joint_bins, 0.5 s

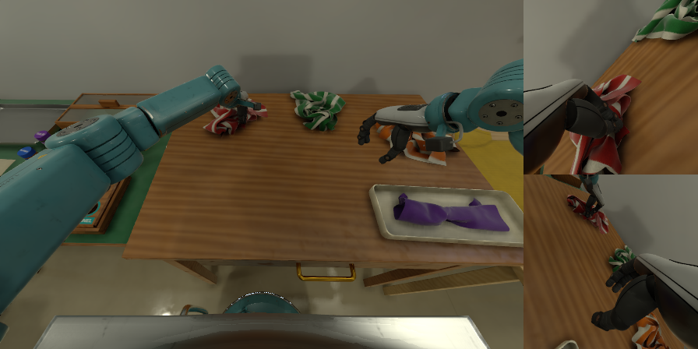R joints 52 64 -33 126 65 -77 25, 477 -265 953, 0 0 -100, 91 41 0, 49, tips 15 15 124, 21 79 126, 4 79 125. L joints 82 9 -76 52 43 -56 44, 711 67 847, 5 -1 -100, -99 11 -5, 0, tips 12 -44 124, 21 -42 123, 5 -52 125. Torso joints 248. Base. Head 0 55. Camera 165 0 1291, 57 0 -82, 0 -100 0

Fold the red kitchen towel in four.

128 128 128 128 128 128 128 131 128 128 128 128 128 128 128 128 128 132 141 131 159 123 108 142 0 128 128 128 128 128 128 128 128 128 128 128 128 128 128 128
